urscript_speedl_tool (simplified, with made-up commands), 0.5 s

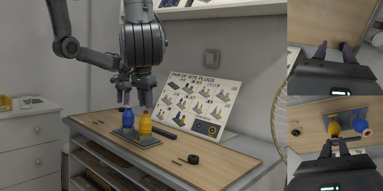R 22 224 943, 15 98 15, -70 0 71, 26. L -101 319 1358, 0 100 0, -67 1 74, 52. Base. Camera 398, 1 20 98, 100 -6 0

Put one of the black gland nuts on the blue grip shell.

right: speedl(in_tool([0.000, 0.000, 0.000, 0.00, 0.00, 0.00]), a=5)
right: rq_move(252)
left: speedl(in_tool([-0.043, 0.068, 0.025, -0.01, 0.00, -0.05]), a=5)
left: rq_move(115)
set_base([0.000, 0.000, 0.000])
